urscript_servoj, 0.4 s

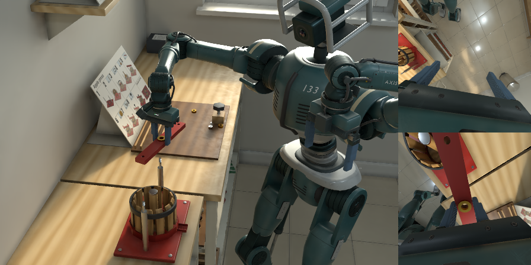R joints 96 63 -95 112 -87 90 23, 420 -283 238, 0 -1 -100, 44 -90 1, 36. L joints -3 128 30 108 135 -98 33, 334 319 479, 0 0 -100, 0 100 0, 110. Torso joints 457. Base. Camera 1185 964 1158, -51 -69 -52, -81 59 1
servoj([1.6781, 1.0956, -1.6544, 1.9568, -1.5246, 1.5709, 0.4020]) # right
rq_move(172) # right
servoj([-0.0523, 2.2406, 0.5251, 1.8795, 2.3494, -1.7136, 0.5712]) # left
rq_move(0) # left
set_torso([0.457])
set_base([0.000, 0.000, 0.0000])

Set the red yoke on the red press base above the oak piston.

servoj([1.6840, 0.7108, -1.6004, 1.6000, -1.4838, 1.6121, 0.1982]) # right
rq_move(255) # right
servoj([-0.0504, 2.2390, 0.5246, 1.8810, 2.3499, -1.7142, 0.5720]) # left
